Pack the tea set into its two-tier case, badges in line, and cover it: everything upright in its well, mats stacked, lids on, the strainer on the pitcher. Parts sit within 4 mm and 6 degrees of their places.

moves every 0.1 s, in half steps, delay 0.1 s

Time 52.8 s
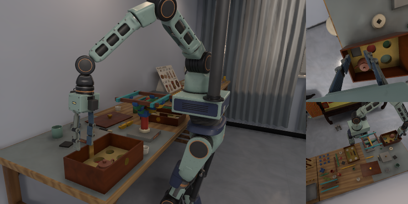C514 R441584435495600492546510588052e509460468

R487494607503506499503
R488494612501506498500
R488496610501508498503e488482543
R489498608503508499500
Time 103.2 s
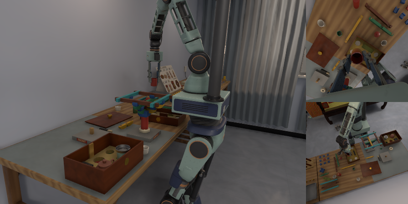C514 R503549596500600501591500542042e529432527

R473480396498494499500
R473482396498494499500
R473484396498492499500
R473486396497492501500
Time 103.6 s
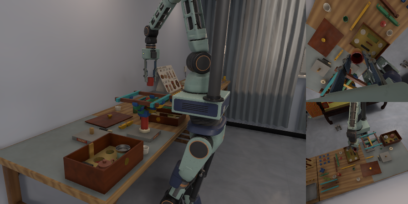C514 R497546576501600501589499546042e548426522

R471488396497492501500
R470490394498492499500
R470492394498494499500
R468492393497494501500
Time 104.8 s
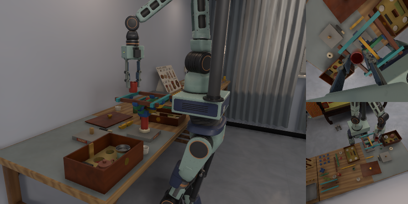C514 R477543508501600501580499561042e549426514

R462514397497492501500e456512445
R462516401497492501500
R461520398499492502500
R462524401499494502500
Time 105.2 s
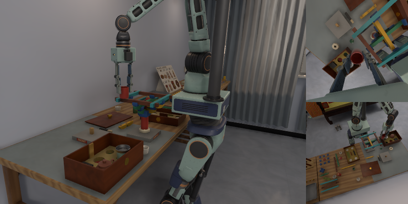C514 R469547486501600501576499565042e539430501

R462528401497494501500
R461534403497492501500
R462542406499492502500
R463550411499494502500
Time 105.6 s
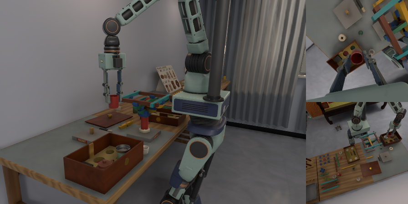C514 R461553464501600501572499569042e528437488

R466558414497494501500
R469570427497494501500
R474582440499496502500
R482594460499498502500e460556449
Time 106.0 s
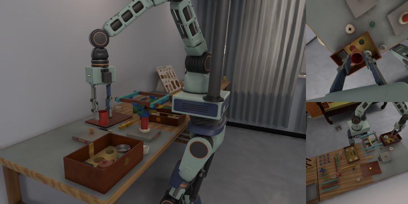C514 R453570445501600501569499573042e517449475

R490602480
R494594495
R496580503
R499560502
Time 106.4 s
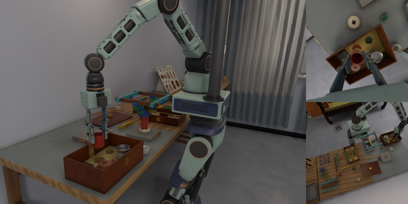C514 R452588442501600501568499573042e510460468

R499542502
R499522502
hold
hold
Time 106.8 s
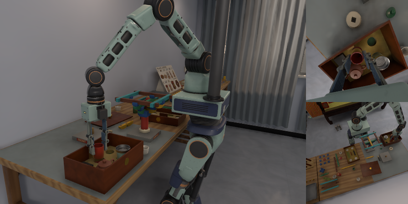C514 R452596442500600500569500573042e508463467

hold
R500510500
R502518501
R502520501
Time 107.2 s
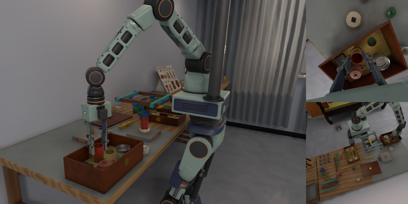C514 R452598442501600500569499573042e507464466

R499514502
R499514502
R500514500
R500518500
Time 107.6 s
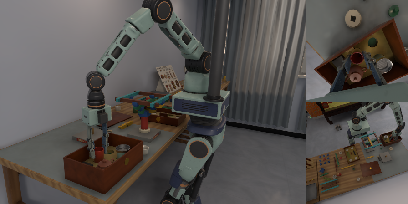C514 R452601442501600500569499573042e506466466

R500518500
R500512500
hold
hold
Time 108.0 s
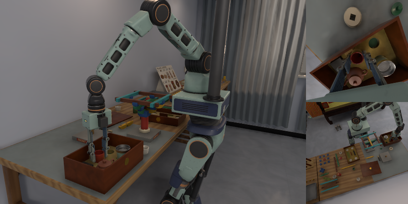C514 R452604442500600500568500573043e505467465

R500500500500498500510
hold
hold
hold
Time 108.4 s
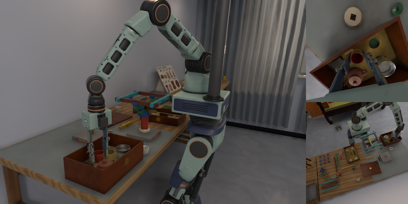C514 R452604442500600500568500573053e505467465

R500496500
R500478500500502500500
R500456500
R500434500
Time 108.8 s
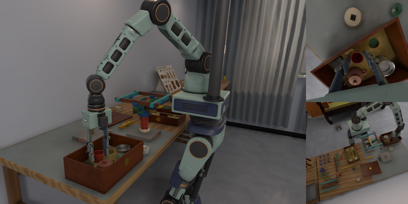C514 R452600442500600500568500573053e506464466

R499426506
R494436526500502500500
R490452553500504500500
R483466581500506500500
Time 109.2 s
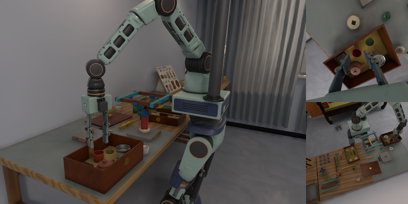C514 R451585448500600500569500572053e511455472

R480474599501506498500
R479482608501506498500
R479488606500508500497
R481492607500508500500
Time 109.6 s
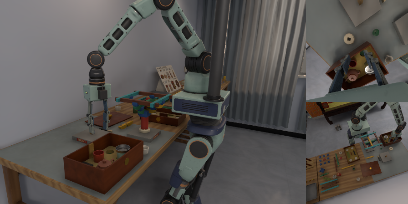C514 R447581467500600500572500569053e509450483

R483494607503508499500
R484496610502508501500
R487498609500508500500e487496540
R489500613500508500497e484498541
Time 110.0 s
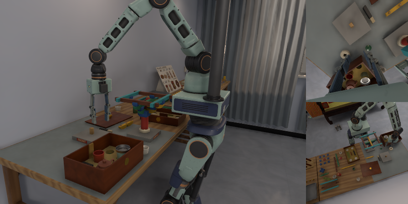C514 R443580491500600500577500564050e505448493

R492502607500508500495e484500546
R496502609502508501500
R501504612502508501500
R506504610500508500500
